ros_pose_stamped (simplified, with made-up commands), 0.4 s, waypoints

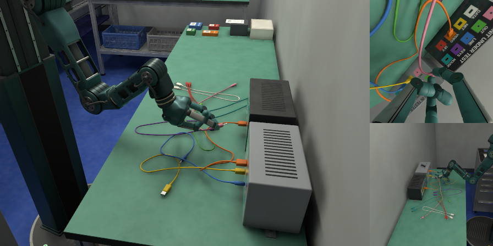R 609 45 956, 82 33 -47, 38 30 88, 20, tips 0 29 106, 10 6 154, -12 7 155. Base. Camera 868 -692 1488, -36 75 -56, 91 42 -1
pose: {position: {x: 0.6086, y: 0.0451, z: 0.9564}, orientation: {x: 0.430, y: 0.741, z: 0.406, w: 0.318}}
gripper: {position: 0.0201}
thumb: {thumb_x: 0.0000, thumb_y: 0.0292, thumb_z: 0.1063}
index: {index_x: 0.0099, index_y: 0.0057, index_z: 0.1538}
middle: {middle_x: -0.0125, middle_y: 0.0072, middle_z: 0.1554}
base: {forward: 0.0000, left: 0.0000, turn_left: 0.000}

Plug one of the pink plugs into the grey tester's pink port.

pose: {position: {x: 0.6616, y: -0.0162, z: 0.9104}, orientation: {x: 0.436, y: 0.814, z: 0.330, w: 0.197}}
gripper: {position: 0.0059}
thumb: {thumb_x: 0.0000, thumb_y: 0.0292, thumb_z: 0.1062}
index: {index_x: -0.0031, index_y: -0.0016, index_z: 0.1467}
middle: {middle_x: 0.0030, middle_y: -0.0013, middle_z: 0.1472}
base: {forward: 0.0001, left: 0.0000, turn_left: 0.000}
